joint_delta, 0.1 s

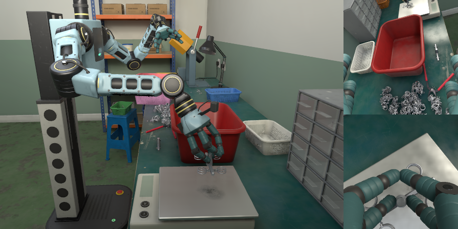R joints 15 67 -13 79 -133 57 -55, 538 -615 161, 50 -34 -80, -56 -83 0, 0, tips 19 -8 130, 19 6 130, -19 14 131, -19 -14 131. L joints 39 37 -9 120 -87 88 -133, 447 101 424, 22 -83 -52, -94 -4 -35, 112, tips 19 66 131, 19 -66 131, -19 -66 131, -19 66 131. Torso joints 691. Camera 384 -1240 487, 6 95 -32, 100 -6 0

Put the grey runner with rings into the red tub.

R498501502558493529515500t500502500i500497498m500495499r500505499 L498501501501500499499500 T501
